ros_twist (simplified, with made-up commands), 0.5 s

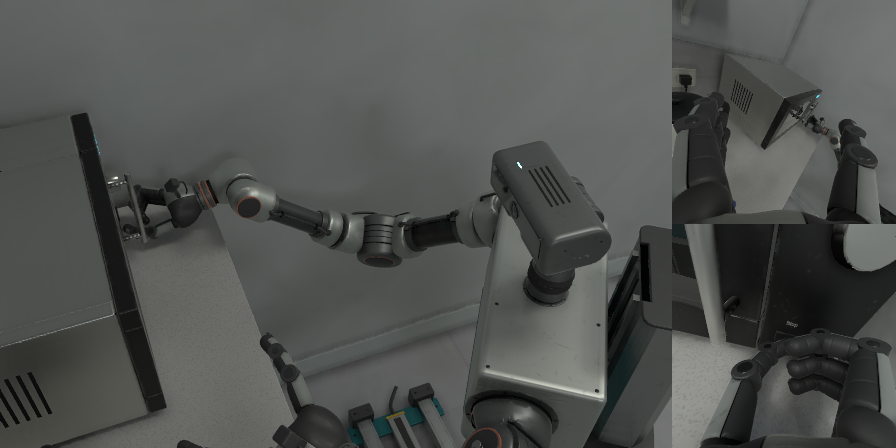R 837 -128 959, 79 57 -22, 62 -71 34, 0, tips 0 0 145, 23 11 108, 0 11 108, -23 11 108. L 406 361 1279, 93 -37 -7, -32 -88 35, 126, tips 0 76 145, 23 -74 147, 0 -74 147, -23 -74 147. Base. Camera 183 777 2049, 17 -67 -72, -97 -25 1

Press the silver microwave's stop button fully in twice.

right_twist: {linear: {x: -0.094, y: -0.069, z: 0.019}, angular: {x: 0.00, y: 0.00, z: 0.00}}
right_gripper: {position: 0.000}
right_thumb: {thumb_x: 0.000, thumb_y: 0.000, thumb_z: 0.000}
right_index: {index_x: 0.000, index_y: 0.000, index_z: 0.000}
right_middle: {middle_x: 0.000, middle_y: 0.000, middle_z: 0.000}
right_ring: {ring_x: 0.000, ring_y: 0.000, ring_z: 0.000}
left_twist: {linear: {x: 0.000, y: 0.000, z: 0.000}, angular: {x: 0.00, y: 0.00, z: 0.00}}
left_gripper: {position: 0.126}
left_thumb: {thumb_x: 0.000, thumb_y: 0.000, thumb_z: 0.000}
left_index: {index_x: 0.000, index_y: 0.000, index_z: 0.000}
left_middle: {middle_x: 0.000, middle_y: 0.000, middle_z: 0.000}
left_ring: {ring_x: 0.000, ring_y: 0.000, ring_z: 0.000}
cmd_vel: {linear: {x: 0.000, y: 0.000}, angular: {z: 0.000}}
